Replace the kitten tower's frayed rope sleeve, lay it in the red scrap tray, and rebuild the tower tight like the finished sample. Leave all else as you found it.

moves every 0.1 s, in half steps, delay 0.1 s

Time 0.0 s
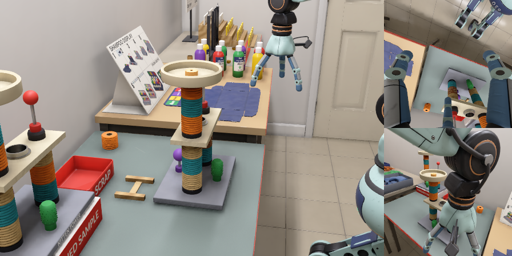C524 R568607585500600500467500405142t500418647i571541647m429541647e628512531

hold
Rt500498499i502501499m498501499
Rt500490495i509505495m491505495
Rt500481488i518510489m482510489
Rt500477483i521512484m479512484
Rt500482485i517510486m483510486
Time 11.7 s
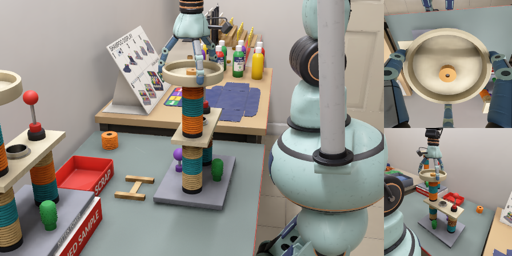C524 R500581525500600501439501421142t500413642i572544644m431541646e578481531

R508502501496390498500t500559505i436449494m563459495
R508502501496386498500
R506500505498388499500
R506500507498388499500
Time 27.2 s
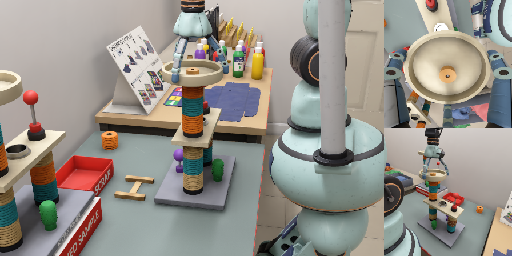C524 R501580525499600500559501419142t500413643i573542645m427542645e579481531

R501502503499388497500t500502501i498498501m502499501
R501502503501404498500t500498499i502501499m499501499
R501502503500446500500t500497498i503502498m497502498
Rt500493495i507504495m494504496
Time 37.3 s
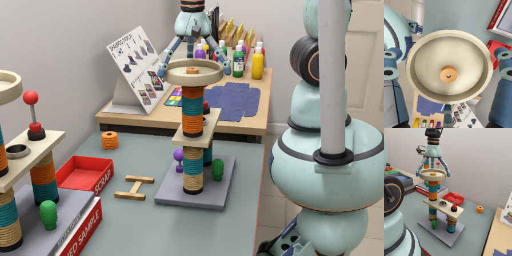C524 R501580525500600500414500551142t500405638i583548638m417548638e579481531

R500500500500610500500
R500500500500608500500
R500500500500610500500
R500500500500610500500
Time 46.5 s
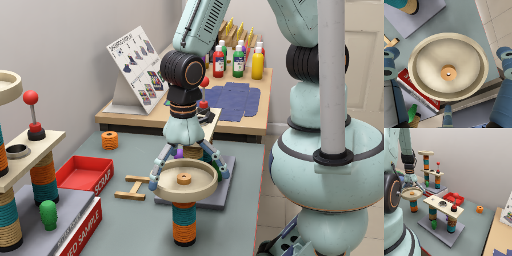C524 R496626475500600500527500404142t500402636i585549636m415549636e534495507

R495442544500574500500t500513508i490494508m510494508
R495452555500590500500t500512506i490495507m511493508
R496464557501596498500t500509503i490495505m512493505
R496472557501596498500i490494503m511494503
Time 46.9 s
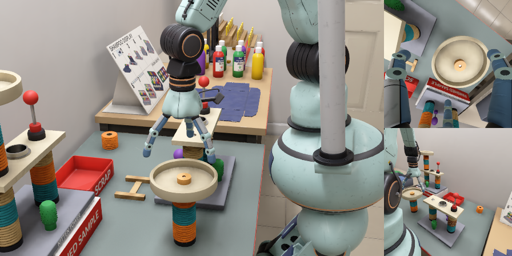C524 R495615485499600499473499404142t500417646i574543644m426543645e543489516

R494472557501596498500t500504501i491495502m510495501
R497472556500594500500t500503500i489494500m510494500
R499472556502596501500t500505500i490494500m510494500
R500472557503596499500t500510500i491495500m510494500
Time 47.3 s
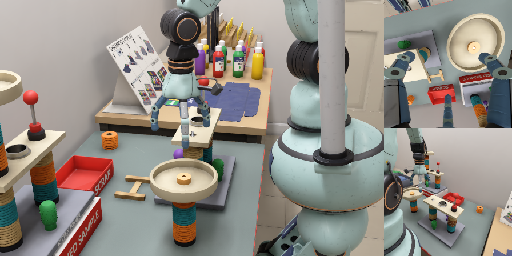C524 R494609497499600499416499446129t500423647i561536647m440535647e550486522

R503472556501596498500t500510500i490494500m510494500
R503470556500596500500t500509500i490494500m510494500
R503470556500594500500t500507500i490494500m510495500
R503472556500594500500t500508500i490494500m510494500
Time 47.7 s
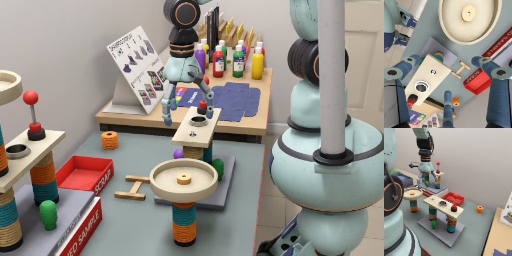C524 R495602509499600499401500515103t500435647i550529647m451528647e557484527

R505472557503596499500t500508500i490494500m510494500
R506470555503596499500t500509500i490494500m510494500
R506472555501594498500t500510500i490494500m509495500
R508472556500594500500t500510500i495497500m505498500
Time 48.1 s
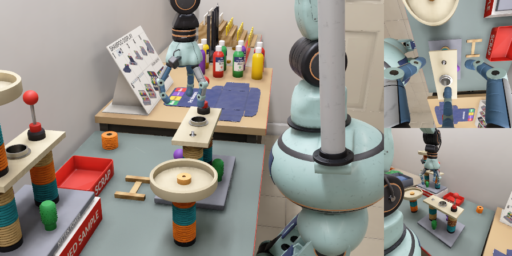C524 R496596521500600500435500576079t500445647i538522647m463521647e564482530

R509472557502598501500t500509500i495497500m504498500
R514476557503596499500t500511500
R516480558501596498500t500504499i493496498m506496498
R517486558500596500500t500520495i474485490m525485490
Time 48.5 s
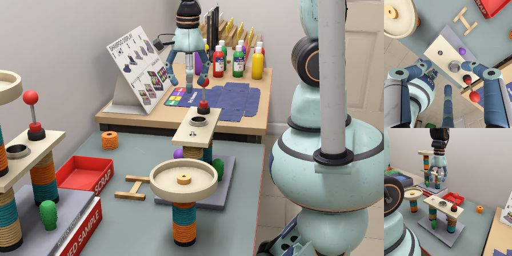C524 R498590534500600500501500600063t500457647i533519647m467519647e570481530

R517490558500596500500t500507498i493496498m507496498
R522494558501594498500t500523493i479488490m521488490
R522496558501596498500t500495503i514508505m486508505
R521498560503596499500t500493503
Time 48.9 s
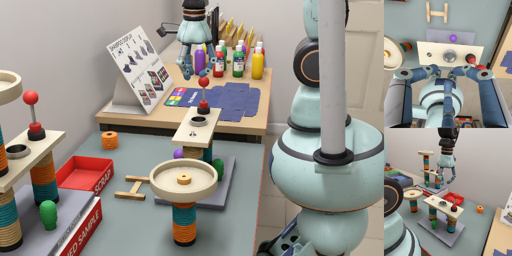C524 R502588546500600499567501574024t500474643i515508640m485509640e574481529

R523498561503596499500
R523498561501596498500
R524500559501594498500i503502500
R518504552503584499500
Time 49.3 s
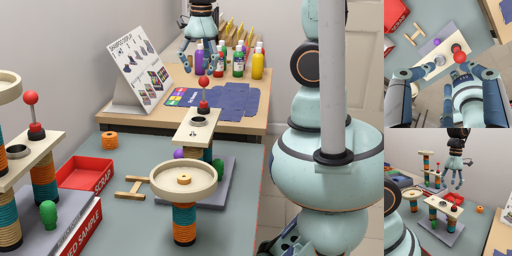C524 R507588559500600499599500512056t500464647i531518647m469518647e574481528

R516508542503568499500
R509506524500540500500
R503502508
hold
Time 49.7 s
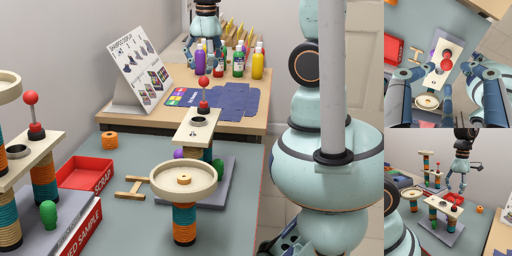C524 R510589567499600499596500470057t500463647i532518646m469518647e572481528

R500500500
R500502500t500504500i497498500m503498500
R496516498t500513497i485492496m515491495
R493534497t500503500i497498500m503499500
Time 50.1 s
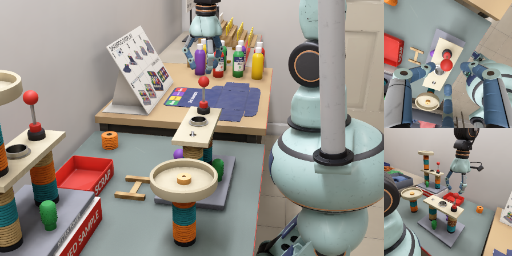C524 R510590567499600499596500471054t500465647i530518646m470517647e572481528

R494552499t500517494i480488492m520488491
R498564499t500495501i505503502m494503502
R500574500
R500578500t500490503i512507504m488507504
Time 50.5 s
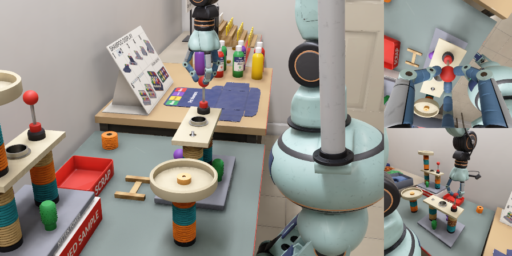C524 R509601566500600499596500471033t500474645i521512644m479512644e566482532

R500574500
R500562500i502501500m498501500
R503546499
R503534499
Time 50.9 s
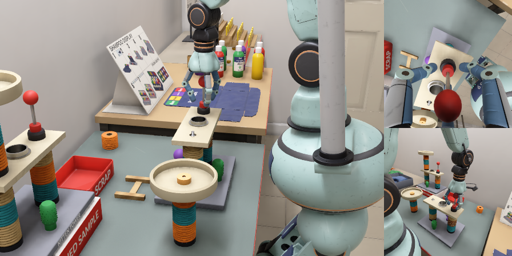C524 R509616567500600499596500471050t500467647i529517647m471516646e555485538

R500526500
R500522500
R500514500
hold
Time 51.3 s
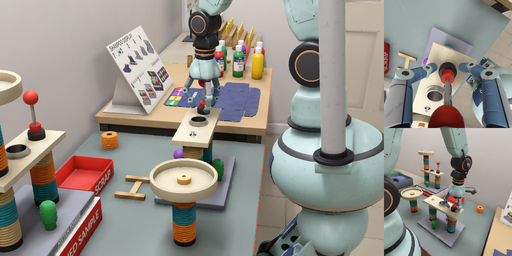C524 R509620567499600500596501471050t500467647i529517646m471516646e551486541

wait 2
Rt500506500i495497500m505498500
Rt500512500i490494500m510495500
Rt500512500i490494500m510495500
Rt500512500i490494500m510494500
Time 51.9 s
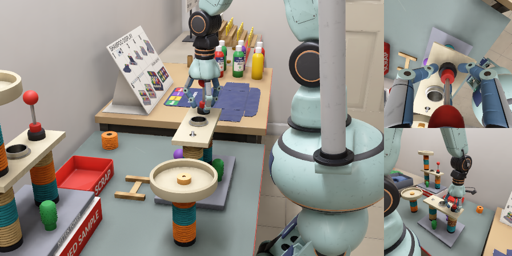C524 R509620567499600500596501471041t500472647i525514647m475515646e551487541

Rt500502499i494497500m505497500
Rt500513494i485492492m514492493
Rt500524486i472484480m528484481
Rt500532481i463479470m537479471
R501514498501494498500m535479472
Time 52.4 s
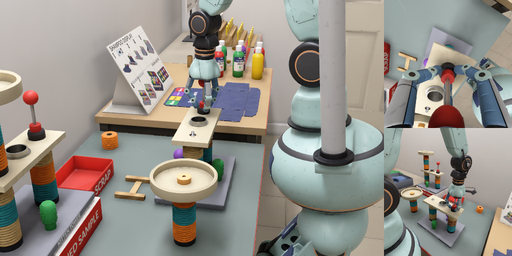C524 R509620567499600500596501471029t500478646i519511646m480512646e551487541

R501514498501456498500i465481473
R501514498499414497500i466481474m535480473
R501516498499392497500t500522488i470483479m531483479
R503516499500390496500t500518491i474485483m527485483
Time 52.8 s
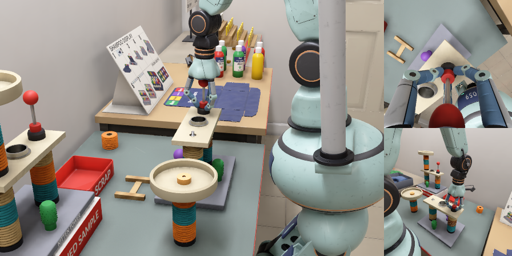C524 R509620567498600500599502513024t500482644i518511645m481511645e551486540

R503516499500390496500t500514494i479487488m522488488
R503516499500388496500t500510496i484490491m517491491
R503516499502390496500t500506499i489493495m512494495
R503518499502390496500t500502500i494496497m506497497
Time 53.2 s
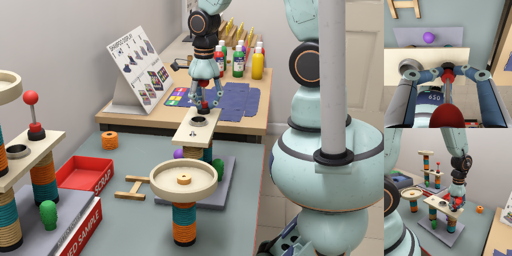C524 R509620567499600500559501581025t500482644i518510645m481511645e551486541

R502518501501388498500t500500501i496498499m505498499
R504518502501388498500
R504518502501390498500
R502518501501388498500t500501501
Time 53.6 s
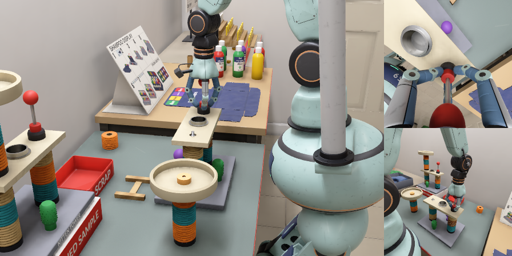C524 R509620566500600500481500598026t500482644i519511645m480511646e551486541

R502518501503388499500m505497498
R504518502503388499500
R504518502501390498500
R501518503500390500500
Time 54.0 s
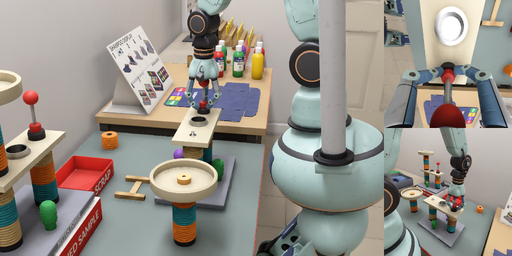C524 R509620566500600500416500554026t500482644i519511646m480511645e551486540

R501516503500388500500
R501516503502388501500
R501518503500388500500
R499518502500390500500
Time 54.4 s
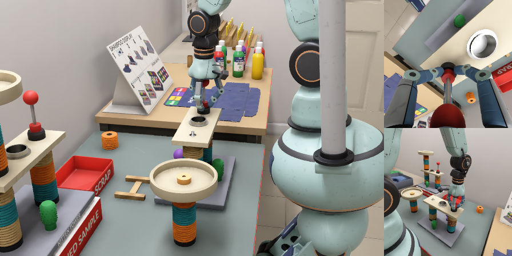C524 R509619566500600501403500475026t500482644i519511646m480511645e551486540

R499516502500388500500
R499516502500388500500
R499516502498390499500
R500516500498390499500
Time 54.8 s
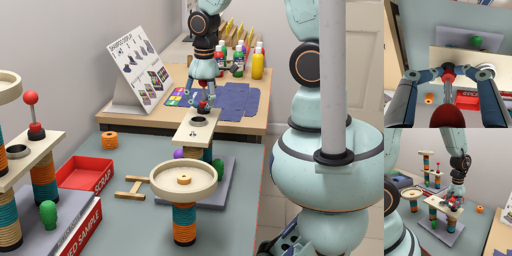C524 R509619567500600501453501412026t500482644i519511646m480511645e551486540

R500516500498390499500
R500516500498388499500i496498499m504498499
R500516500498388499500i499499500m501499500
R500516500498396499500t500499500i501500500m499501500
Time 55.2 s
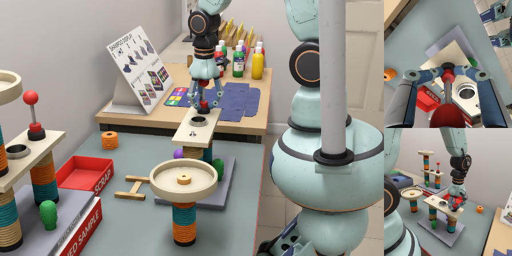C524 R509619567500600501532501405026t500482644i519511646m480511645e552486540

R501516498498434499500t500496500i503502500m497502500
R501516498t500494501i505502500m496502500
R501516498499496497500t500486503i509505501m492505501
R501514498t500482504m492505501
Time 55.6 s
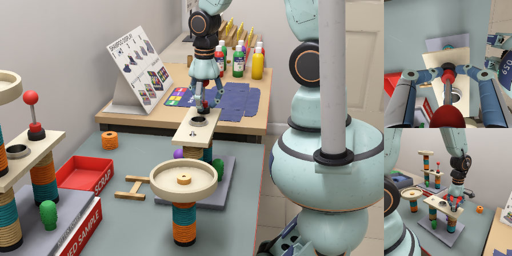C524 R509620567499600501566501425032t500482642i522513646m476513645e551486540

Rt500481505i505503501m496502501
Rt500493501i502501500
R501504498t500501500
R500498500501508498500t500507500i496497500m504498500
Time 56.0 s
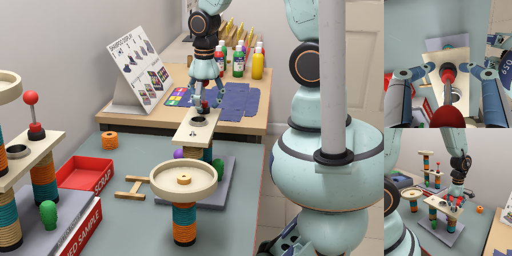C524 R509620567499600501566501425053t500463647i528517647m471516646e551486540

R500498500500546500500t500510500m504498500
R500498500500586500500t500505500m504498500
R502500501501604498500t500505500i496498500m504498500
R500500500500608500500t500503499i496498499m504498499
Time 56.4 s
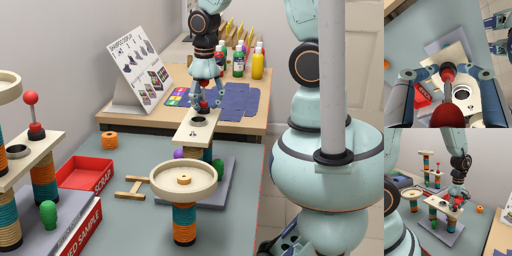C524 R509619567500600500529500404041t500472647i525514647m475514646e552486540

R500500500500610500500t500506498i492496497m507496497
R500500500500610500500t500502500i498499500m502499500
R500500500500610500500t500504499i496497499m504498499
R500500500500608500500t500498501i503502502m498501502
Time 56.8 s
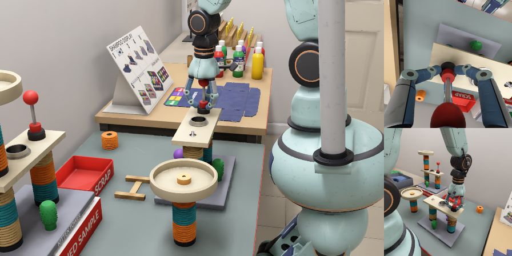C524 R509619567500600500449500414031t500476646i520511645m479512645e552486540

R500500500500608500500i503502501
R500500500500608500500t500497501
R500500500500610500500
R500500500500610500500
